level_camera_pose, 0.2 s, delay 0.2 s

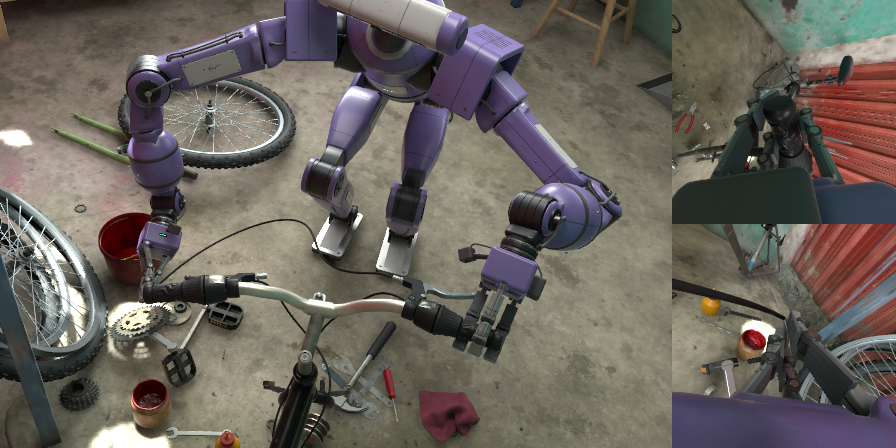R -307 1386 1112, -5 28 -96, -94 -34 -5, 0. L 331 982 714, -37 58 -73, -27 -81 -52, 23. Camera 1664, 7 71 70, 100 -10 0
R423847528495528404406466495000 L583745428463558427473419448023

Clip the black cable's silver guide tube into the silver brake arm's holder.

R435842517490533406401491507000 L583745429463558428473419448000
